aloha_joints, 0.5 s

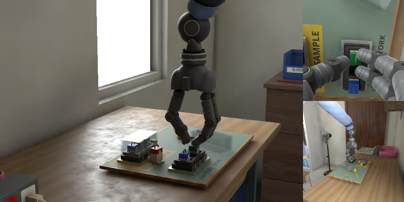R joints 113 -1 -112 94 -66 22 13, 689 209 78, -1 0 -100, -99 14 1, 9, tips 0 -17 176, 15 14 178, -15 14 178. Torso joints 545. Camera 448 1283 406, 30 -93 -21, -95 -31 0
[1.976, -0.018, -1.953, 1.646, -1.152, 0.382, 0.235, 0.06, 0.000, -0.017, 0.176, 0.015, 0.014, 0.178, -0.015, 0.014, 0.178, 0.545]

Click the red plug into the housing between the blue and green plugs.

[1.963, -0.027, -1.908, 1.582, -1.222, 0.385, 0.529, 0.28, 0.000, -0.032, 0.176, 0.015, 0.031, 0.179, -0.015, 0.032, 0.178, 0.545]
